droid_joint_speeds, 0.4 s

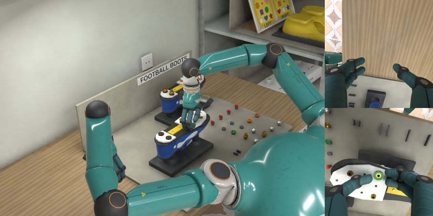R joints 152 37 -95 84 -56 86 133, 474 52 154, 0 -1 -100, -52 86 -1, 24, tips 0 -21 130, 12 20 131, -12 20 131. L joints 141 122 -83 114 -68 112 49, 349 458 177, 0 -1 -100, 91 41 0, 62, tips 0 40 145, 12 -39 146, -12 -39 147. Torso joints 333. Base. Camera -741 850 1076, 76 -42 -50, -51 -86 -5

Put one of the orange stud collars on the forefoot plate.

[0.05, 0.01, 0.03, -0.06, 0.04, 0.09, -0.04, 0.80, 0.000, -0.003, 0.000, 0.000, 0.000, 0.000, 0.000, 0.004, 0.000, 0.00, 0.00, 0.00, 0.00, 0.00, 0.00, 0.00, 0.50, 0.000, 0.000, 0.000, 0.000, 0.000, 0.000, 0.000, 0.000, 0.000, 0.000, 0.000, 0.000, 0.000]
